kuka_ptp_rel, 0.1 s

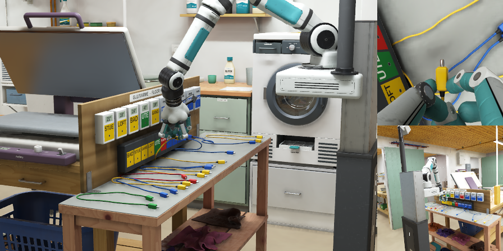R joints -32 51 98 -33 46 -42, 540 188 121, 9 -41 -91, -17 89 -42, 39, tips 0 28 100, 10 11 139, 16 22 108, -16 22 108, -12 -1 143. Torso joints 831. Base. Camera -346 2206 562, 38 -91 -18, -92 -38 0

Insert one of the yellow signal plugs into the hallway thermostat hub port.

PTP_REL {A1 -0.96, A2 0.05, A3 0.58, A4 -2.28, A5 -1.06, A6 -0.94}
GRIP(38.6)
